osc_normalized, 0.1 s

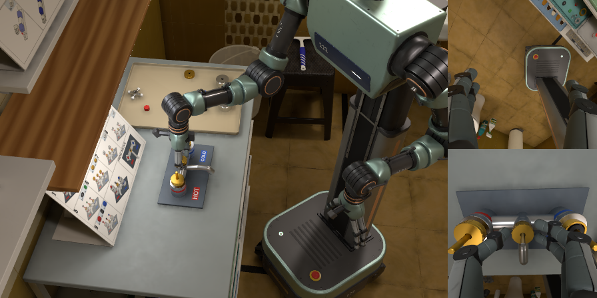R 539 -207 930, 1 -1 -100, -62 -78 0, 36, tips 0 -27 146, 12 26 146, -12 26 147. L 243 249 896, -1 -2 -100, -7 -100 2, 126, tips 0 75 145, 12 -74 147, -12 -74 147. Base. Camera 996 778 2244, -34 -55 -76, -84 54 -1

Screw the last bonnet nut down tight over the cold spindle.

[0.000, -0.005, 0.050, 0.000, 0.001, 0.007, 0.32, 0.000, -0.013, 0.000, 0.000, 0.012, 0.000, 0.000, 0.012, 0.000, 0.000, 0.000, 0.000, 0.000, 0.000, 0.000, -1.00, 0.000, 0.000, 0.000, 0.000, 0.000, 0.000, 0.000, 0.000, 0.000, 0.000, 0.000, 0.000]
